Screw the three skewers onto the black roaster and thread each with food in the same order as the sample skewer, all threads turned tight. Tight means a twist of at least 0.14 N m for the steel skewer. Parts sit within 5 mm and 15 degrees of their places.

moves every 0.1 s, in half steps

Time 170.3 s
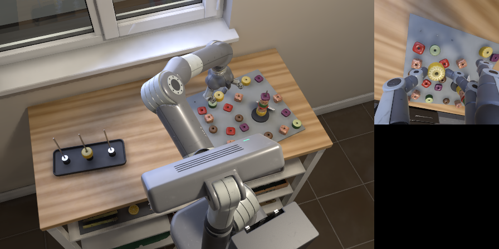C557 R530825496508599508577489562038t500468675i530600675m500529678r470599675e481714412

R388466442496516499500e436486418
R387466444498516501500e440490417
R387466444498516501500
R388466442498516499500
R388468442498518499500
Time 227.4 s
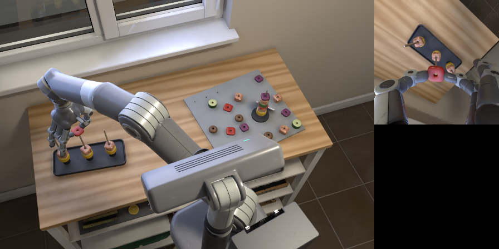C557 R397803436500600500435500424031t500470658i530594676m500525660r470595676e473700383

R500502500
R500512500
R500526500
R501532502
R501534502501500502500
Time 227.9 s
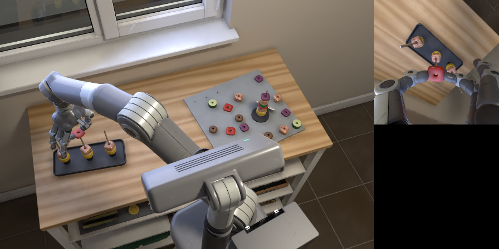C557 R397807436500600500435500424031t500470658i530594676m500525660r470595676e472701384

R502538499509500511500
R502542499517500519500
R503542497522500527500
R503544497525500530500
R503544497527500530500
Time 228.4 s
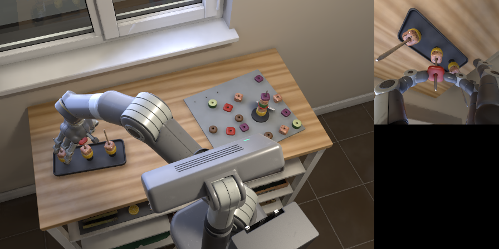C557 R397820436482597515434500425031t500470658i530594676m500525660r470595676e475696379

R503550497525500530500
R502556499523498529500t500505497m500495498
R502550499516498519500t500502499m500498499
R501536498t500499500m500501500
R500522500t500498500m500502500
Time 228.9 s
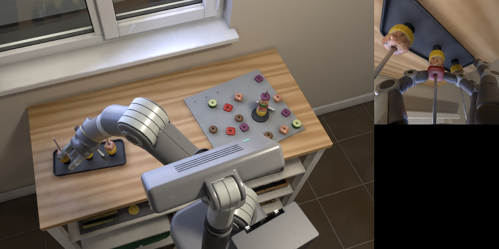C557 R397833436465588531435500424032t500470658i530594676m500526660r470595676e473697376

Rt500496500m500503500
Rt500492501i500507497m500508500r500507497
Ri500516491m500509500r500516491
Rt500496499i500517491m500506500r500517490
R500496500t500499499i500516490r500516489
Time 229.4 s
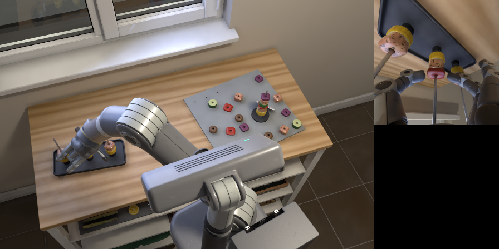C557 R397834436465588531435500424048t500463659i530608669m500534660r470608669e472697377

R500480500i500514490r500513490
R500460500i500511491r500510492
R501438498i500508494
R501422498r500503498
R500414500r500502499
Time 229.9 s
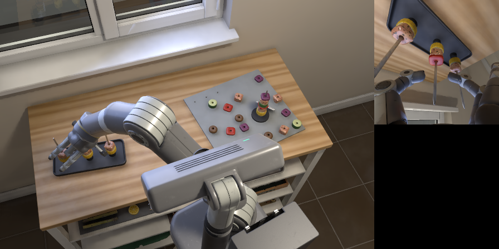C557 R396821436464588531435500424048t500463658i530624657m500535660r470622658e479691373

R501416502r500502499e538468475
R501426504500502500500
R501440504500504500500
R507464512499508498500
R517486521499514498500
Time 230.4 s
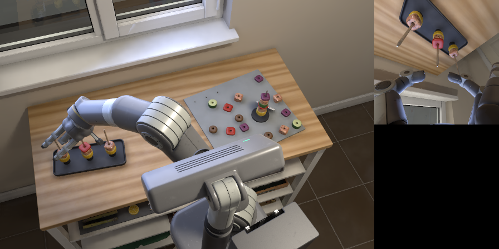C557 R397803437465588531433500426048t500463658i530624657m500535660r470625657e487685368

R531502538499528498500
R546508552497544497500
R562516567495566496500
R576520577495584496500
R581524574493594496500
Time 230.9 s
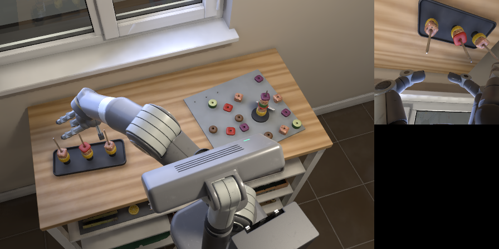C557 R413806453486591540405499469049t500463658i530624657m500535660r470624657e479689365

R583522569492600498500
R582524562492600500500e435560509
R580524556492600500500e439564525
R578522549493600502500e451562540
R578522547493598504500
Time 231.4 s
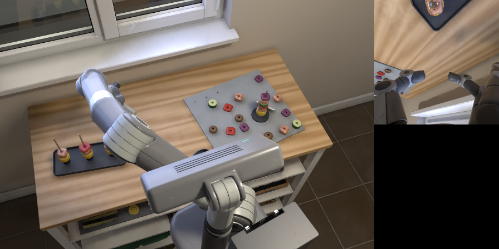C557 R436812469521594527421499562049t500463658i530624657m500535660r470624657e463705371

R581524543495598505500
R580522539496598507500
R580522533498598508500
R583522529498598508500
R584522527499598510500e506532560
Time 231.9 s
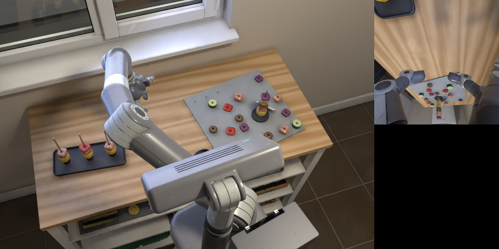C557 R459819478527596498507500600049t500463658i530624657m500535660r470624657e461717389

R583522523501598511500
R583522517504598507500
R586522513507600506500
R586522512507598506500e510518532
R589522508509598507500e507520527
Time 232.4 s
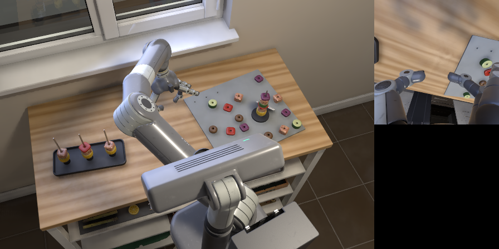C557 R482825482510598484586500550049t500463658i530624657m500535660r470624657e464723401

R590522504510598503500e504520522
R590524498508598500500e499524518
R593524495509598498500e495530517
R596526491509598496500e493536517
R599526486509598496500e491544516
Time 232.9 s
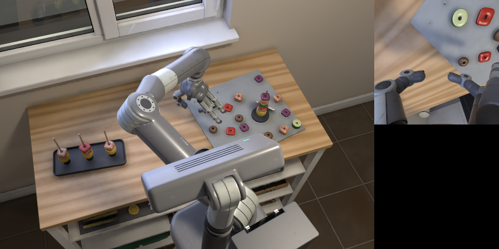C557 R508832481496599491590500457049t500463658i530624657m500535660r470624657e464731406

R605526481508598494500e492552521
R609528474507598491500e495556524
R611528468505592491500e499560527
R601526466502576492500e505554528
R584520467502560494500e511544528
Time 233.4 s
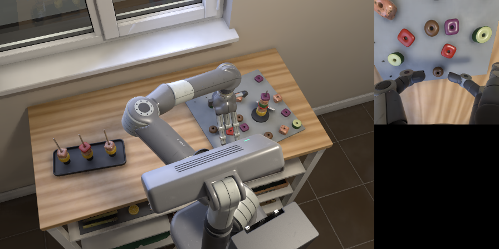C557 R535838474497600499529500404049t500463658i530624657m500535660r470624657e464746414

R561514473501540496500
R541510480501524496500
R520506489
R505502497498502499500
hold
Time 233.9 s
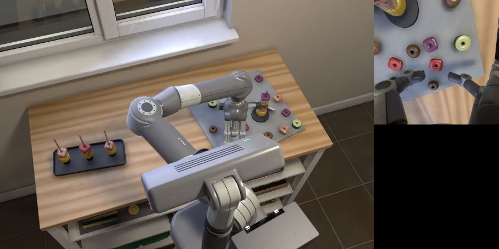C557 R547842469500600500501500400049t500463658i530624657m500535660r470624657e466750417

hold
R498522499501500498500
R498542499500502500500
R500552500500502500500
R500552500t500504500m500495500
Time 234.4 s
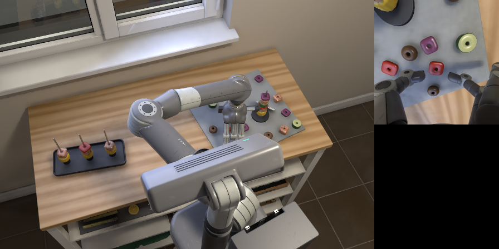C557 R547848469500600500500500400049t500463658i530624657m500535660r470624657e466756418

R498540499t500505500
R499524498m500495500
R502510499t500505500m500495500
Rt500506500m500495500
R500502500
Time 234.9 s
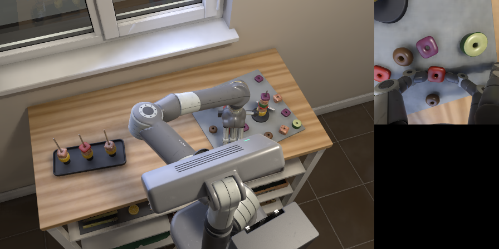C557 R547855469500600500500500400035t500469658i530624657m500528660r470624657e466759419

Rt500499500m500499500
Rt500501499i500497503m500496498r500498502
Ri500494505m500495498r500495504
Ri500494505r500494505
R500500500t500502500i500495504r500495504
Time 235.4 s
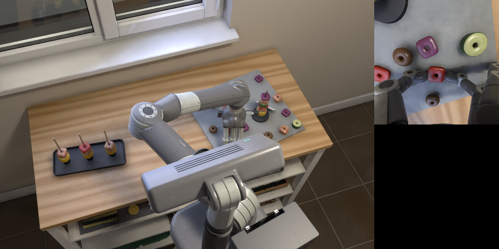C557 R547855469500600500500500400034t500469657i530620661m500527659r470621661e466760419

R500498500i500493505r500493506
hold
R500496500t500503499i500493505m500496499r500495504
R499494502i500492505m500496499r500498502
R499492502t500503499i500492505
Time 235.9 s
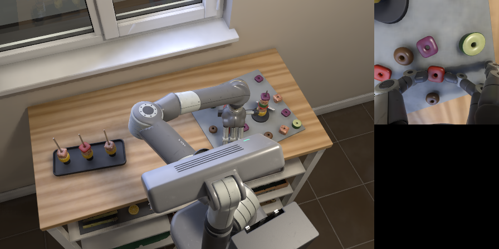C557 R547854469500600499500499400033t500470658i530612666m500526659r470616665e466759419

R496482499t500504499i500493504m500495499r500499501
R488474497i500494504r500498501
R469468493502496501500t500505498i500494504m500494498r500498502e480480474
R447462487500492500500t500506498i500494504m500493498r500497502e465478455
R422454480500488500500i500492504r500493504e452466433
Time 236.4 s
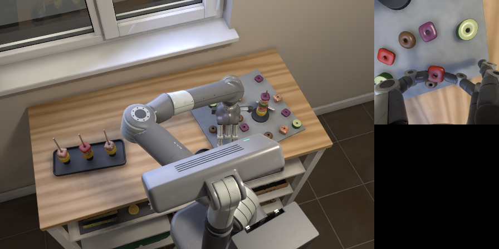C557 R538845467500600500504500400032t500470658i530603673m500525659r470611668e461754413

R403448475500484500500i500493503r500493504e450458418
R391446474498480499500i500494503m500493498r500493504e451462407
R387448473498476499500r500493504e456464403
R385448472498476501500r500493504e465462403
R383448472498474501500
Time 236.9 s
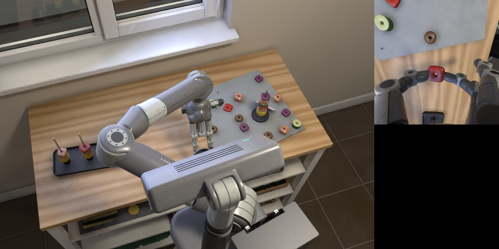C557 R507830460500600500525500403031t500470658i530596676m500525659r470600674e447743386

R383450474498472499500
R383452474499472502500
R383454472499472502500
R383454472498472501500
R383456472498472499500
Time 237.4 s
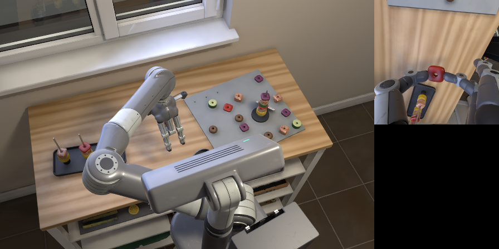C557 R474817452500600500550500413031t500470658i530595676m500525659r470598675e444735361

R381458473500472500500e502486440
R381460473499474502500e504488449
R381462471498476501500e505488460
R381464471498476501500
R383470474499478502500
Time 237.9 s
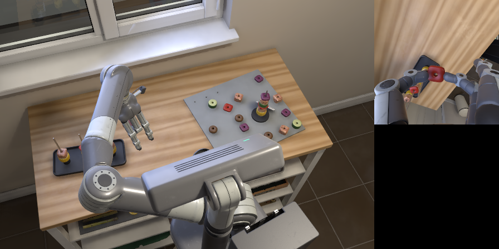C557 R440806445501600500570499428031t500470658i530595676m500525659r470598675e444731347

R395478475499484502500
R410484479499488502500
R435490486499492502500
R457496490499496502500
R481498495
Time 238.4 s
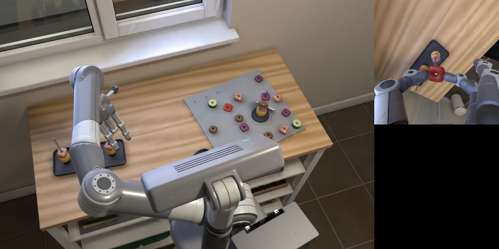C557 R421803441501600500575499434031t500470658i530595676m500525659r470598675e444732345

hold
R502500501
hold
R500502500
R498512499
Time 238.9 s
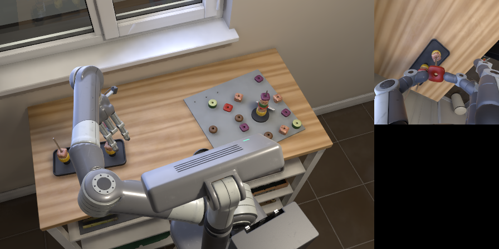C557 R421803440500600500575500434031t500470658i530595676m500525659r470598675e444732345

R498526499
R500532500
R500534500499500502500
R500538500491498510500
R501544502481498517500e499498541
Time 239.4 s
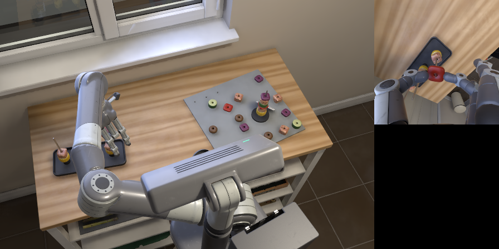C557 R420813440495600495576500435031t500470658i530595676m500525659r470598675e443735346

R503554503468500526500
R503562503462500533500
R503564503464500532500
R501562502470502527500t500505497i500499500m500495499r500499500
R500552500481502516500t500502499i500499500m500498500
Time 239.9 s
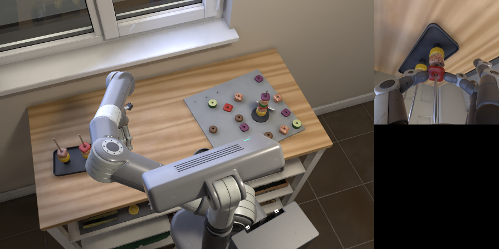C557 R420829440472590467576500435031t500471658i530595676m500525659r470598675e445734370

R500538500t500499500i500501500m500501500r500501500
R501520498499500502500t500497500i500501500m500502499r500501500
R501506498t500496500m500503499
Rt500495500m500505500
Rt500493501i500514492m500507501r500512492
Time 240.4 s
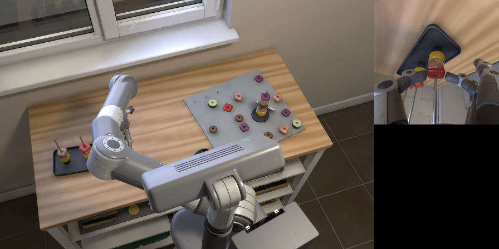C557 R420834440469588464576500435038t500467658i530596676m500529659r470599675e445737373

Rt500495500i500518489r500519488
R503496503t500498500i500519488r500520487
R509484511i500516489r500514490
R516472519i500512491r500507494
R521468522500498500500r500504496
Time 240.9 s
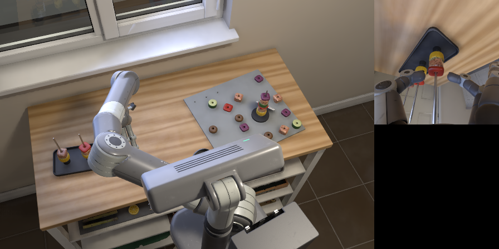C557 R423830443469588465576500435047t500463658i530622659m500534660r470622659e446735375

R527472524500496500500r500503497e509488519
R536484527501492498500e510492524
R550496530503484497500i500501499
R572504539505474497500
R593506547507466496500
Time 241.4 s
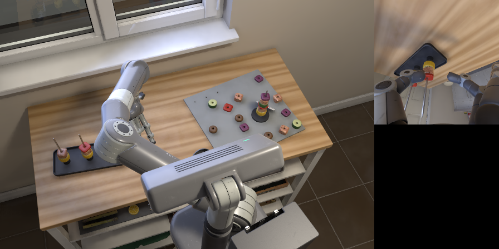C557 R438828452477590463585500448047t500463658i530624657m500534660r470624657e451731383

R603510554510456494500
R609510555512448495500e527494551
R613512556514442496500e524496542
R614514554516438496500e521496535
R612514554517434499500
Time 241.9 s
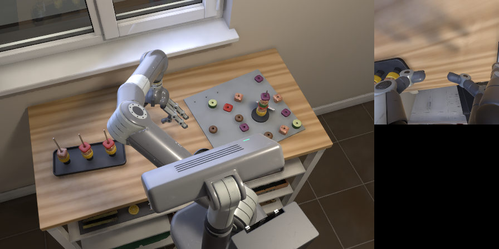C557 R470831467499595468600501500047t500463658i530624657m500534660r470624657e459729397

R612514552518432501500
R614512553518432503500
R614514553518432503500
R614514553517432505500e539476532
R615516551514434508500e549474539
